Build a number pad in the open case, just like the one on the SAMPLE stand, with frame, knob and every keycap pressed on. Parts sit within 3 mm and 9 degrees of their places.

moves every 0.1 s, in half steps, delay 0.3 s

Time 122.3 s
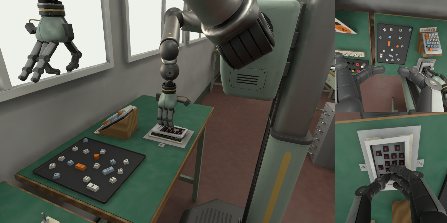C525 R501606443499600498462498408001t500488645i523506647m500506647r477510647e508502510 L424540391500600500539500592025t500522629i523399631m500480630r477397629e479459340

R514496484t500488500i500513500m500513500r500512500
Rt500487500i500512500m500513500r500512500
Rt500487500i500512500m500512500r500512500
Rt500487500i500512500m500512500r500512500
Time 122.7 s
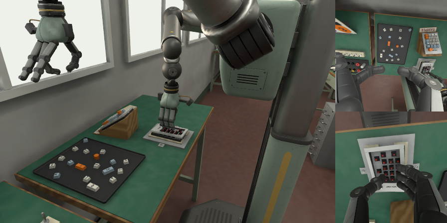C525 R503604440500600500461500408022t500479645i523519646m500519646r477520646e506501506 L424540391500600500539500592025t500522629i523399631m500480630r477397629e479459340

Rt500487500i500512500m500512500r500512500
R504498500t500487500i500512500m500512500r500512500
Rt500487500i500512500m500512500r500512500
Rt500487500i500512500m500512500r500512500
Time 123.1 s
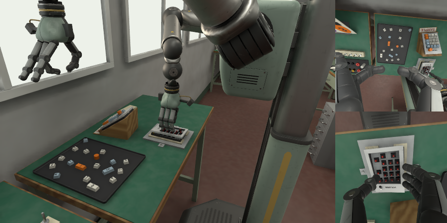C525 R504604439500600500461500408054t500464645i523535647m500535647r477535647e506501505 L424540391500600500539500592025t500522629i523399631m500480630r477397629e479459340

Rt500487500i500512500m500512500r500512500
Rt500487500i500512500m500512500r500512500
Rt500487500i500512500m500512500r500512500
Rt500487500i500512500m500512500r500512500
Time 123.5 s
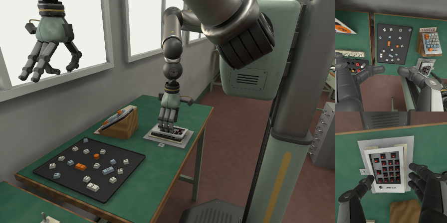C525 R504604439500600500461500408082t500450645i523549647m500550647r477549647e506501505 L424540391500600500539500592025t500522629i523399631m500480630r477397629e479459340

Rt500489500i500512500m500512500r500512500
Rt500488500i500511500m500511500r500511500
Ri500508500r500508500
hold
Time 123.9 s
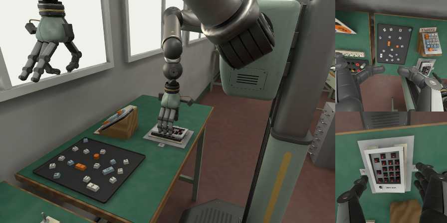C525 R504604439500600500461500408111t500435646i523564647m500564647r477564647e506501505 L424540391500600500539500592025t500522629i523399631m500480630r477397629e479459340

Ri500501500m500501500r500501500
R504508500
R509524500501498502500
R512534501
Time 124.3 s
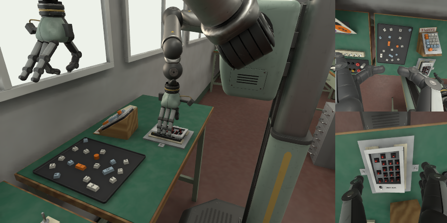C525 R504604439500600500461500408126t500426645i523574647m500574647r477574647e506501505 L424540391500600500539500592025t500522629i523399631m500480630r477397629e479459340

R509534500500500500500
R504528500
R502520499
R501510497
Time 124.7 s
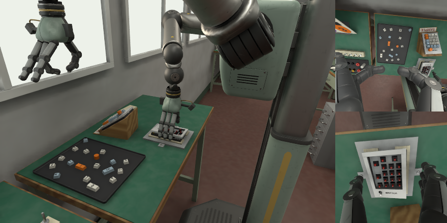C525 R506610439500600500461500408126t500425645i523574647m500574647r477574647e505504504 L424540391500600500539500592025t500522629i523399631m500480630r477397629e479459340

R500502496
R500500496
R500498496
R500498496
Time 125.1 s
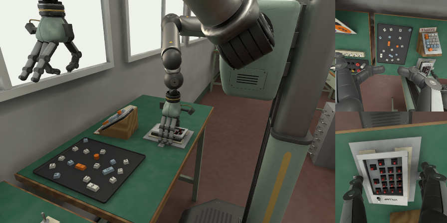C525 R505614438500600500461500408126t500425645i523574647m500574647r477574647e505508503 L424540391500600500539500592025t500522629i523399631m500480630r477397629e479459340

R500498496
R501500497
R501500497
R501498497
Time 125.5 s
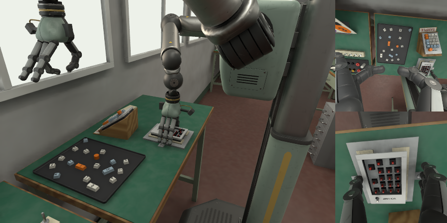C525 R505614437500600500461500408126t500425645i523574647m500574647r477574647e504508502 L424540391500600500539500592025t500522629i523399631m500480630r477397629e479459340

R501498497
hold
Rt500500499
R503498501
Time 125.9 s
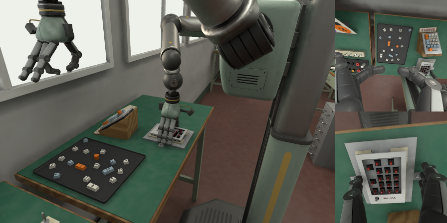C525 R505614436500600500461500408126t500425645i523574647m500574647r477574647e504508501 L424540391500600500539500592025t500522629i523399631m500480630r477397629e479459340

R504496505
R504486507i500497500m500496500r500497500
R502476508i500493500m500493500r500493500
R501470511i500490500m500490500r500490500e505474511
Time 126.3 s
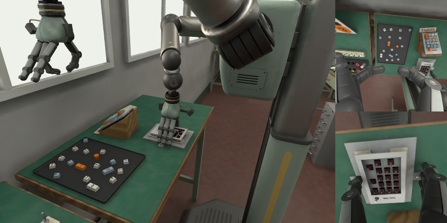C525 R505614436500600500461500408126t500424645i523574647m500574647r477574647e504508501 L424540391500600500539500592025t500522629i523399631m500480630r477397629e479459340

R497470517i500490499m500490499r500490499
R494476519i500490499m500490499r500490499
R494486519i500490499m500490499r500490499
R496492515i500489500m500489500r500489500
